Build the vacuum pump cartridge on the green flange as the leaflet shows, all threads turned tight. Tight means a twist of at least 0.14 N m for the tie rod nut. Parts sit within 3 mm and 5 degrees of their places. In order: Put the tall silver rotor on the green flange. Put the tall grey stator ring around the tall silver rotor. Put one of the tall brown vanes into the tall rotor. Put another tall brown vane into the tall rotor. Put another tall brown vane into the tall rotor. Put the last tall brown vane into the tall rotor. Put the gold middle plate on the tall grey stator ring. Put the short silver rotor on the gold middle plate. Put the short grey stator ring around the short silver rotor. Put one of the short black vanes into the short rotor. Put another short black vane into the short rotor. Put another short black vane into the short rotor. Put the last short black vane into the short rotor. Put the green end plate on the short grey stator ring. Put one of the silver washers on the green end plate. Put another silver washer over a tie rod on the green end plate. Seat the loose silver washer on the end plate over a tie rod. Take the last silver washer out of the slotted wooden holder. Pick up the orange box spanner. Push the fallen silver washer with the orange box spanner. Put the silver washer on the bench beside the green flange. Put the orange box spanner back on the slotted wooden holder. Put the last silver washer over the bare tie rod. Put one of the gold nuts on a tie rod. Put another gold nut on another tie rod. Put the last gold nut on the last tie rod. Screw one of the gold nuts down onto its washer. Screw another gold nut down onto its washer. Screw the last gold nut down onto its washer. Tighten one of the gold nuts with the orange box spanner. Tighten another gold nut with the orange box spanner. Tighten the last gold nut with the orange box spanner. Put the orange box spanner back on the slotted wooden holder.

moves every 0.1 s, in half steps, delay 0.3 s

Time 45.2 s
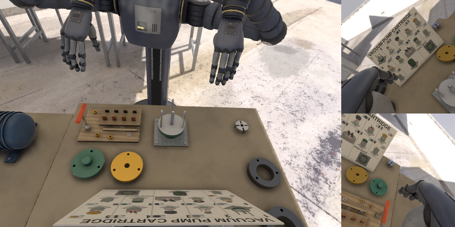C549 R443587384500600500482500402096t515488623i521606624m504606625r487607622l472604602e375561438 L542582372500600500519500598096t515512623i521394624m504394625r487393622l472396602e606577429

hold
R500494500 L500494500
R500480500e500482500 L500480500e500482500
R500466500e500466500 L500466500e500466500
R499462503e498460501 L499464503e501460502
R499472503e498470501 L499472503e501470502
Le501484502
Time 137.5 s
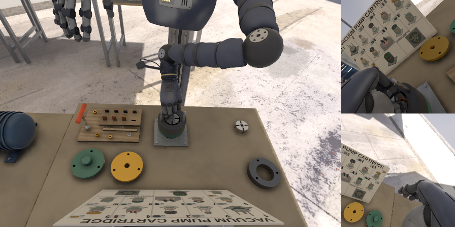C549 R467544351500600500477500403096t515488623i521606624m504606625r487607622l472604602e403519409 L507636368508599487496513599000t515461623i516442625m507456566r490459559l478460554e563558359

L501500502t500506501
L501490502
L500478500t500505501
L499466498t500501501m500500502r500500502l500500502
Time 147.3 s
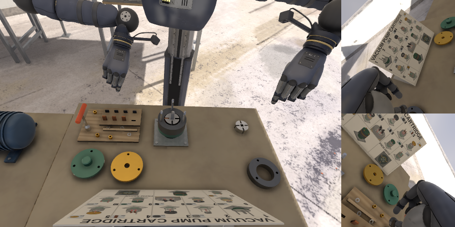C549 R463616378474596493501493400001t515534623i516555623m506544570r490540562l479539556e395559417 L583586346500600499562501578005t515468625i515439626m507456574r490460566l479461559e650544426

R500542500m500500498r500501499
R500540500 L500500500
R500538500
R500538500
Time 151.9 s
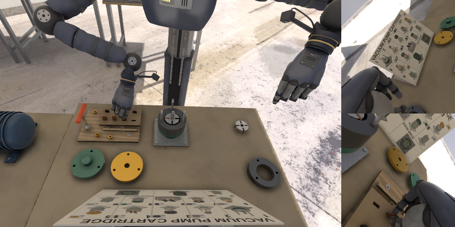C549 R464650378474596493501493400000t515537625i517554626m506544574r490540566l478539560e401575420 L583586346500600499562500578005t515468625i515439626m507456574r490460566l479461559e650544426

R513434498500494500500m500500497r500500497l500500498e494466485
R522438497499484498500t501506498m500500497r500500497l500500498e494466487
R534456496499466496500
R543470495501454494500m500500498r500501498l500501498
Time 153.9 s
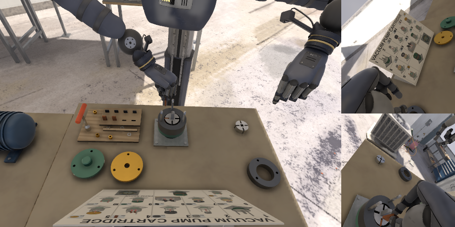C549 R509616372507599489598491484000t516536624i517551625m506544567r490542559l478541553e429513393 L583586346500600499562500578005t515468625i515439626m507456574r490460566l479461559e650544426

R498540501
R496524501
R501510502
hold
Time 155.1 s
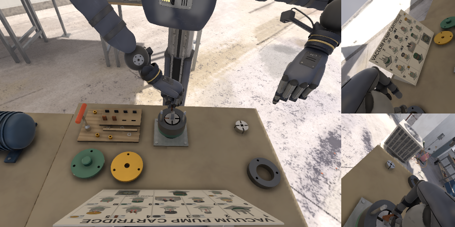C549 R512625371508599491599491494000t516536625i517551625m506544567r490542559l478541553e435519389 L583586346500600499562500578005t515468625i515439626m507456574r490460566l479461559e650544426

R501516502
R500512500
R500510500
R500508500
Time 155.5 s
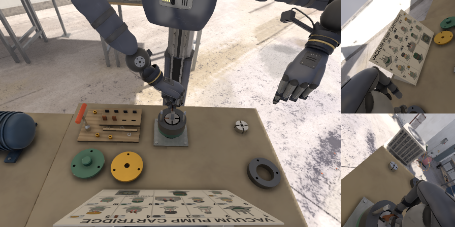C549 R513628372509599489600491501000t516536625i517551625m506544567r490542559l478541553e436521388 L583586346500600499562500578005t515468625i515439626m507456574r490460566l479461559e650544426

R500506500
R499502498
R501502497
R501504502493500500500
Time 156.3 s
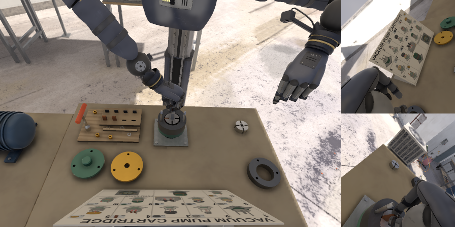C549 R514631372509599485600491501000t516536625i517551625m506544567r490542559l478541553e429530389 L584586346500600499562501578005t515468625i515439626m507456574r490460566l479461559e650544426

R502500499
R500502500497500499500
R501510504493500500500
R498520508490500500500
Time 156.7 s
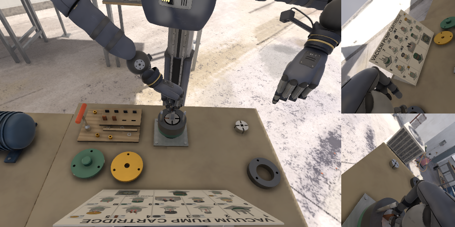C549 R513631372509598482600491501000t516536625i517551625m506544567r490542559l478541553e428531390 L583586346500600499562500578005t515468625i515439626m507456574r490460566l479461559e650544426

R498522508487500499500e455580523
R500520507487500499500e461572524
R498512504493500500500e481542515
Re492512506
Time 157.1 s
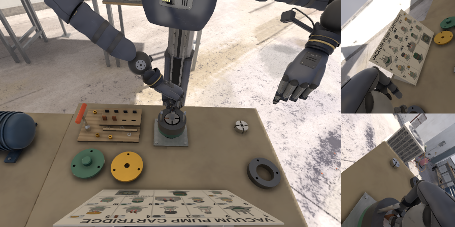C549 R513634373509596475600491502000t516536625i517551625m506544567r490542559l478541553e421543393 L583586346500600499562500578005t515468625i515439626m507456574r490460566l479461559e650544426

R500504500
R500504500500500500500
hold
Rt501506498i500498499
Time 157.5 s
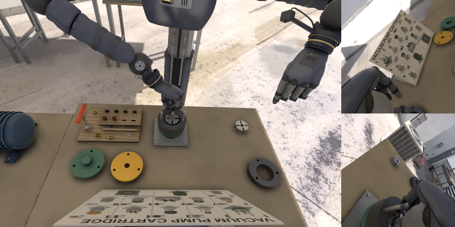C549 R513635374509596472600491502000t515536624i517551625m506544567r490542559l478541553e418548395 L583586346500600499562500578005t515468625i515439626m507456574r490460566l479461559e650545426

Rt501502500i500499500
Rt500499500i500501500
Rt500498500i500502501
Rt500496500i500503501
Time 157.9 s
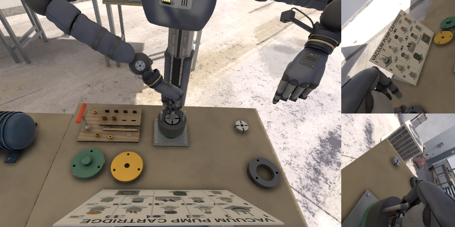C549 R513635374509596472600491502000t515536624i517551625m506544567r490542559l478541553e418548395 L583586346500600499562501578005t515468625i515439626m507456574r490460566l479461559e650545426

Rt500495500i499505501
Rt500490500i498515500m500500503r500499503l500499502
Rt500489500i498510499m500500505r500498503l500499504
Rt500489501i499505499m500500506r500498504
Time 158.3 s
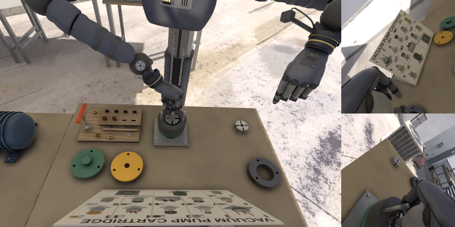C549 R513635374509596472600491502000t515535624i517554626m506544567r490542559l478541553e418549395 L583586346500600499562501578005t515468625i515439626m507456574r490460566l479461559e650545426

Ri500499499m500500502r500499503l501499504
Rm500500502l501500502
Rt502494501r500500502l501500502
Rr500500502
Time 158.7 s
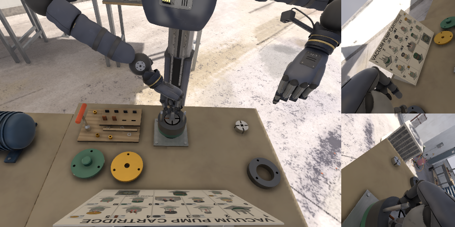C549 R514635373509596472600491502011t514528623i515563626m506544572r490540562l478539557e418549395 L583586346500600499562500578005t515468625i515439626m507456574r490460566l479461559e650545426

hold
Rt503495502m500500501r500501501
hold
hold
Rt503495501
Rt504495501
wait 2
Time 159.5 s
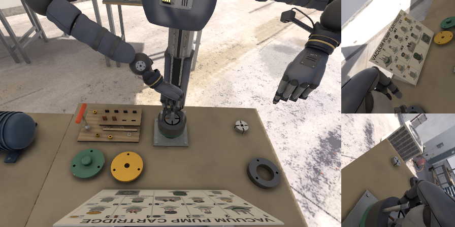C549 R514635373509595472600491502010t515527624i516562625m507544574r490540566l479539560e418548395 L583586346500600499562500578005t515468625i515439626m507456574r490460566l479461559e650545426

hold
Rt504495501
hold
hold
hold
Rt505495501
hold
hold
hold
hold
hold
hold
hold
hold
Rt505495501
hold
hold
R497504502
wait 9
Rt506495500
hold
R497500502
R498482504
R496462505t505495501
R491442501500502500500t498502501
R484436501500506500500t495507500
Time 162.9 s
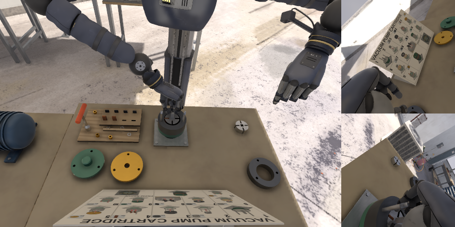C549 R513634373509596472600491502013t519524624i516562625m507544574r490540566l479539560e418547394 L583586346500600500562500578005t515468625i515439626m507456574r490460566l479461559e650545426

R471458503503524501500t496509500e460494527
R456488503507540500500t498507499
R442506503506548498500
R435512503506550498500t499501500
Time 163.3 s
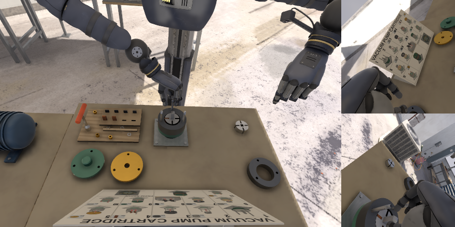C549 R509622374506596472599492494009t516529625i516562625m507544574r490540566l479539560e413540397 L584586346500600499562501578005t515468625i515439626m507456574r490460566l479461559e650545425

R433516504506550498500
R436516505506550498500
R437518504506550498500
R436516502503550498500
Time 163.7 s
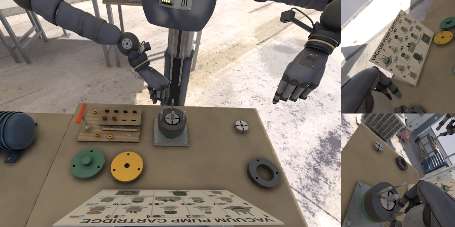C549 R495625375498597476590492458006t515532624i516562625m507544574r490540566l479539560e400553410 L583586346500600499562500578005t515468625i515439626m507456574r490460566l479461559e650545425

R435516503503548498500e473526552
R433516504505548497500e478520549
R433518504504550495500e480516545
R435516503504550495500
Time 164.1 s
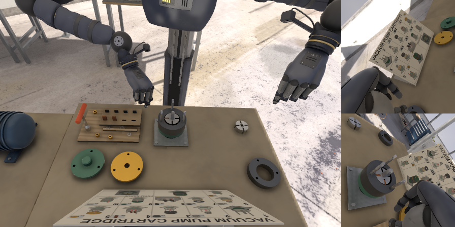C549 R481628376492598482568492427006t515532625i516562625m507544574r490540566l479539560e392561422 L583586346500600499562500578005t515468625i515439626m507456574r490460566l479461559e650545425

R435516503504550495500
R435516503502550496500
R439516503501546494500
R446518503501542494500
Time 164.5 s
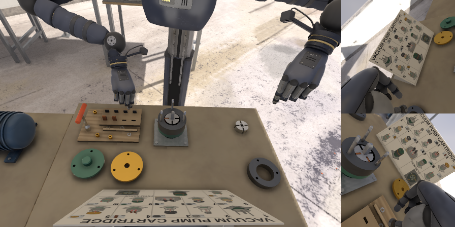C549 R466632377491599489535493406006t515532625i516562625m507544574r490540566l479539560e388565433 L583586346500600499562500578005t515468625i515439626m507456574r490460566l479461559e650544426

R459530504501530497500
R478542503500516500500
R490542500e506514498
R497534499
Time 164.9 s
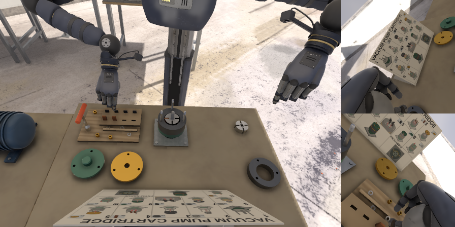C549 R454638378492599493503493400006t515532625i516562625m507544574r490540566l479539560e386568439 L583586346500600499562500578005t515468625i515439626m507456574r490460566l479461559e650544426

R500518500500500500500
hold
hold
hold
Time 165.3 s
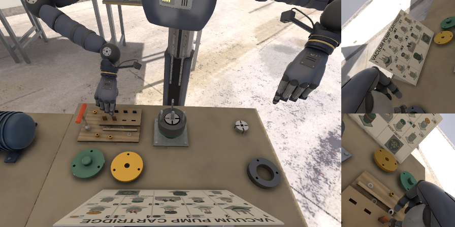C549 R453644377491599493502493400006t515532625i516562625m507544574r490540566l479539560e387570439 L583586346500600499562500578005t515468625i515439626m507456574r490460566l479461559e650544426

hold
R502512499
R503522501
R501526502
R498524501
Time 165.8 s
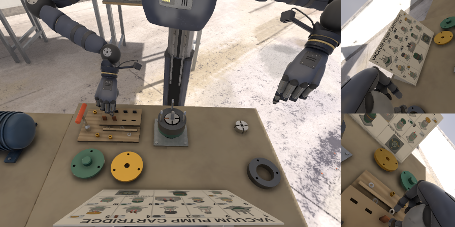C549 R453645377491599493502493400006t515532625i516562625m507544574r490540566l479539560e388571439 L583586346500600499562500578005t515468625i515439626m507456574r490460566l479461559e650544426

R501520502
R501516502
R500510500
hold
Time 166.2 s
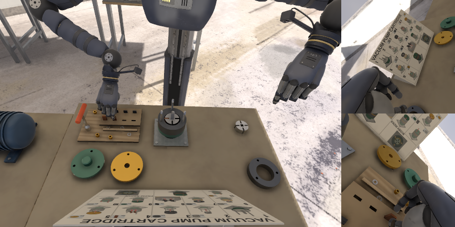C549 R453650378491599493502493400006t515532625i516562625m507544574r490540566l479539560e389574439 L583586346500600499562500578005t515468625i515439626m507456574r490460566l479461559e650544426

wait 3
Rt500505500i500495500
hold
Rt500506500i501495500
Rt500505500i501495500
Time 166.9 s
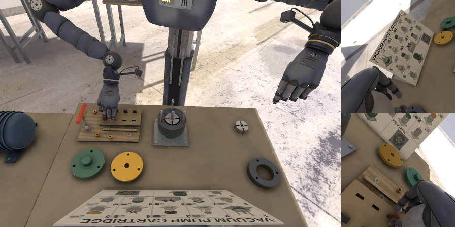C549 R453651378491599493502493400005t515532625i516561625m507544574r490540566l479539560e389574439 L583586346500600499562500578005t515468625i515439626m507456574r490460566l479461559e650544426

Rt500505500i501495500
Rt500502499i500498499
Rt501506498i501495498m500500498r500500499l500500499
Rt501506497i501494497m500500497r500500497l500500497
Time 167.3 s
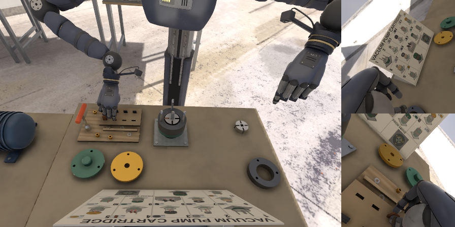C549 R453651378491599493502493400000t515538625i516556626m507544574r490540566l479539560e389574439 L583586346500600499562500578005t515468625i515439626m507456574r490460566l479461559e650544426

R500492500t501507498i501493498m500500497
R500478500m500500497r500500497l501500497
R500464500m500500497r500500497l501501498
R500452500m500500497l501501498e491474497
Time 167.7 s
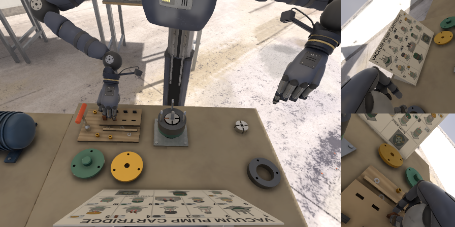C549 R453651378491599493502493400000t515539624i517555625m507544572r490540564l479539558e389574439 L583586346500600499562500578005t515468625i515439626m507456574r490460566l479461559e650544426

R506440498e490470492
R515430497m500500497r500501498l500501498e495476486
R540432495e510490464
R573442489500502500500e534512433
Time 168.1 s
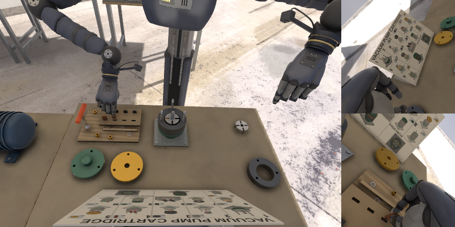C549 R453642378491599493502493400000t515539625i516555626m507544569r490540561l479540555e387569439 L583586346500600499562500578005t515468625i515439626m507456574r490460566l479461559e650544426

R595452484498504501500e559528412
R604460482e574532406
R604462482498502501500e584528409
R601460485e592522415
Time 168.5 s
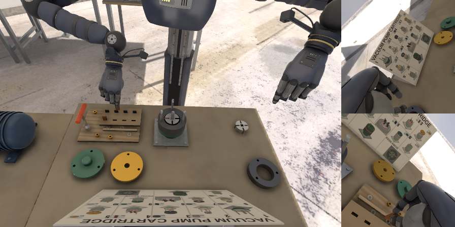C549 R465628376492599492501492400000t515539625i516555626m507544566r490541559l479541553e394571426 L583586346500600499562500578005t515468625i515439626m507456574r490460566l479461559e650544426

R601460485497502499500e597516422
R602462486497504499500e603512428
R604460485e607506437
R602460484e609500447
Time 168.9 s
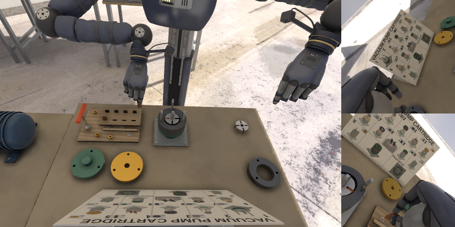C549 R490619372491599491499491400000t515539625i516555626m507544566r490541559l479541553e414576407 L583586346500600499562500578005t515468625i515439626m507456574r490460566l479461559e650544426

R592480486497502499500e595500462
R573514489
R544540494
R518554498
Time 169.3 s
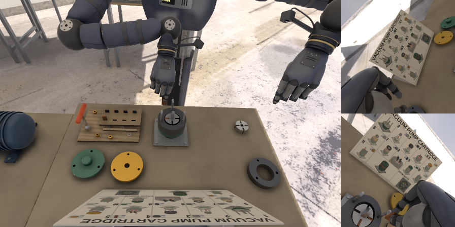C549 R510612369491599491497490400000t515539625i516555626m507544566r490541559l479541553e437576396 L583586346500600499562500578005t515468625i515439626m507456574r490460566l479461559e650544425

R502552499
R497540499
R498526501
R498510501500502500500
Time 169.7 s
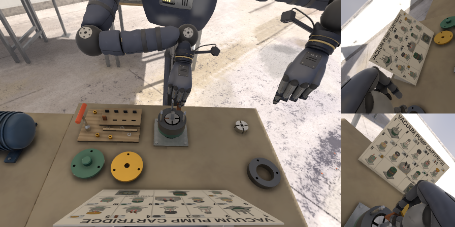C549 R519621368491599490497490401000t515539625i516555626m507544566r490541559l479541553e443581397 L583586346500600499562500578005t515468625i515439626m507456574r490460566l479461559e650544426

hold
hold
R500500500
hold
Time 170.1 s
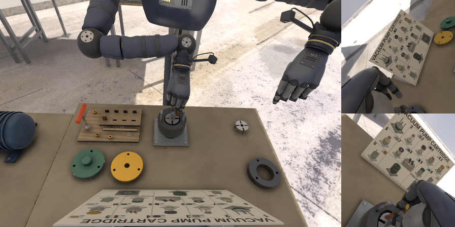C549 R518625368491599490496490401000t515539625i516555626m507544566r490541559l479541553e443583398 L583586346500600499562500578005t515468625i515439626m507456574r490460566l479461559e650544426

hold
R502506503499502503500e508496494
R504512502501504504500
R503514501501504504500
R500516500
R498514501
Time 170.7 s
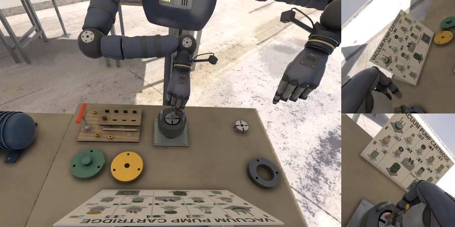C549 R519626368489599490495489401000t515539625i516555626m507544566r490541559l479541553e444583397 L583586346500600499562500578005t515468625i515439626m507456574r490460566l479461559e650545426

R498510501
R500508500
R500506500
R500506500
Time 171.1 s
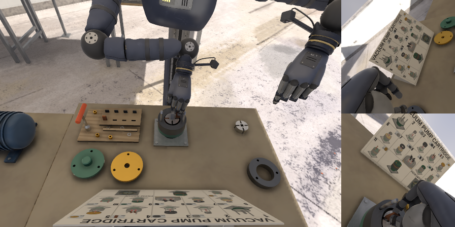C549 R519629368488599490494490401000t515539625i516555626m507544566r490541559l479541553e445584398 L583586346500600499562500578005t515468625i515439626m507456574r490460566l479461559e650544426

hold
R500502500
hold
hold
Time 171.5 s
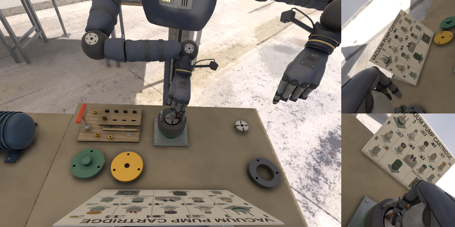C549 R519631368488599490494490401000t515539625i516555626m507544566r490541559l479541553e445584398 L583586346500600499562500578005t515468625i515439626m507456574r490460566l479461559e650544426

hold
R500510500
R498518501
R498522501
R498520501
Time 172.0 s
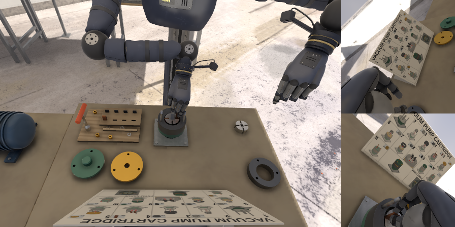C549 R519631368488599490494490401000t515539625i516555626m507544566r490541559l479541553e445585399 L583586346500600499562500578005t515468625i515439626m507456574r490460566l479461559e650544426

R501512502
R501504502t501505499i501495499m500500501
Rr500500501l500499501
Ri501494498
